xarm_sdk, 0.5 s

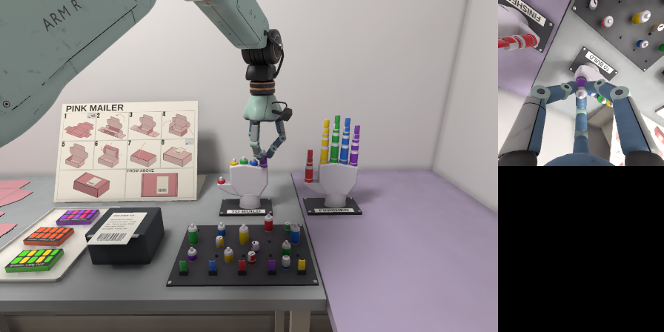R 615 62 158, 1 0 -100, -55 83 -1, 12, tips 0 -14 145, 12 8 145, -12 8 145. Base. Camera -16 -276 400, 80 48 -36, 51 -86 -3
arm.set_servo_cartesian([615.3, 62.4, 157.7, -179.6, 0.8, -146.3])
arm.set_gripper_position(74)
arm.move_thumb(0.0, -13.7, 145.0)
arm.move_index(11.9, 7.8, 145.0)
arm.move_middle(-12.3, 7.7, 145.1)
base.move(0.0, 0.0, 0.0)

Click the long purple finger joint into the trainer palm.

arm.set_servo_cartesian([614.9, 61.5, 159.9, -179.9, 0.3, -146.3])
arm.set_gripper_position(0)
arm.move_thumb(0.0, -8.9, 142.7)
arm.move_index(4.4, 3.3, 141.4)
arm.move_middle(-4.5, 3.2, 141.5)
base.move(-0.2, 0.0, 0.0)
